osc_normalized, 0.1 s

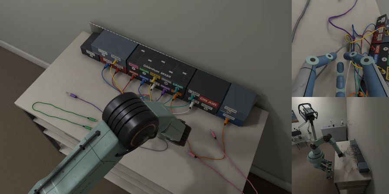R 483 -37 51, 22 68 -70, 93 6 35, 20, tips 0 -18 147, 15 9 147, -16 9 147. Base. Camera 63 -262 1046, 46 24 -86, 48 -88 2

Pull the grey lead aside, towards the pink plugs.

[0.019, 0.068, -0.034, 0.015, -0.004, -0.032, 0.69, 0.000, 0.000, 0.000, 0.000, 0.000, 0.000, 0.000, 0.000, 0.000, 0.000, 0.000, 0.000]
